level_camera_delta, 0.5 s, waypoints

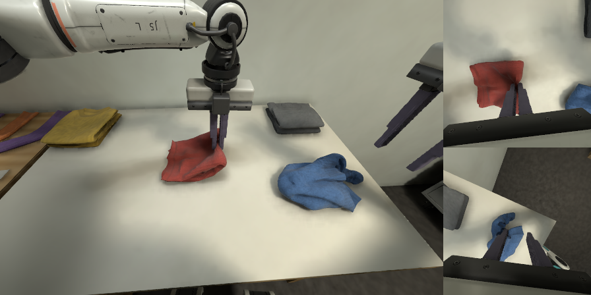R 335 224 208, 0 100 0, 32 0 -95, 51. L -11 304 310, -5 100 0, 100 5 6, 7. Base. Head 3 46. Camera 376, 0 72 70, 100 0 0

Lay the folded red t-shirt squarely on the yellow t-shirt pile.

R500500500 L377351497501478494499 B500500500
